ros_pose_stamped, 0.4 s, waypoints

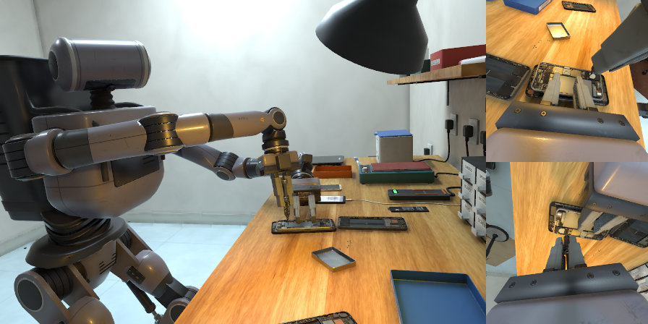R 563 -8 76, 15 -24 -96, 84 54 -1, 13. L 608 20 26, 15 -86 -49, -99 -17 0, 28. Camera 729 -835 339, -30 94 -18, 95 29 -9
right_pose: {position: {x: 0.5626, y: -0.0078, z: 0.0756}, orientation: {x: 0.473, y: 0.869, z: -0.072, w: 0.126}}
right_gripper: {position: 0.0130}
left_pose: {position: {x: 0.6077, y: 0.0197, z: 0.0255}, orientation: {x: 0.659, y: -0.556, z: 0.388, w: 0.324}}
left_gripper: {position: 0.0280}

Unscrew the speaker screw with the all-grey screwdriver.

right_pose: {position: {x: 0.5624, y: -0.0079, z: 0.0687}, orientation: {x: 0.473, y: 0.868, z: -0.074, w: 0.129}}
right_gripper: {position: 0.0033}
left_pose: {position: {x: 0.6073, y: 0.0202, z: 0.0186}, orientation: {x: 0.662, y: -0.558, z: 0.382, w: 0.322}}
